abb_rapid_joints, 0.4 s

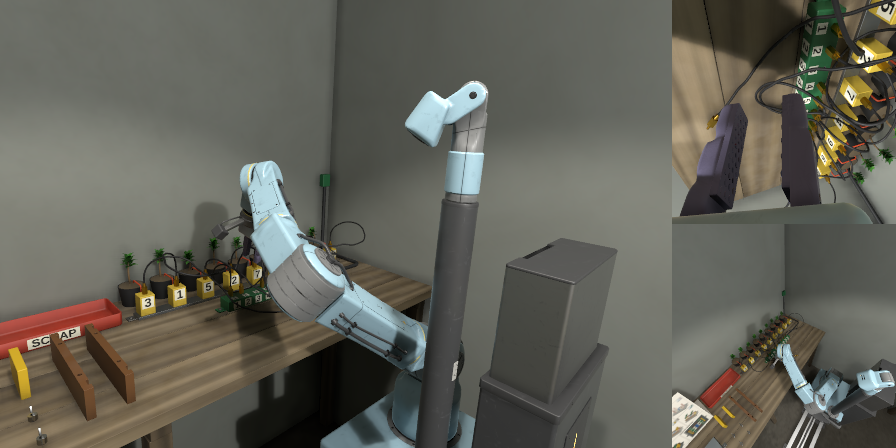R joints -88 57 -118 100 25 104 14, 462 210 210, 36 -5 -93, 89 30 33, 24. Torso joints 325. Base. Camera -342 725 510, 68 -69 -23, -70 -71 5
MoveAbsJ [-87.6,57.3,-117.8,100.2,25.1,104.5,14.1], vmax, fine, tool0;
g_MoveTo 24.3;
Set_torso [325.4];
Set_base [0.0,0.0,0.0];

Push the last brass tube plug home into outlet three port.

MoveAbsJ [-84.6,56.5,-120.5,105.6,15.7,120.7,33.4], vmax, fine, tool0;
Set_torso [326.8];
Set_base [0.0,0.1,0.0];
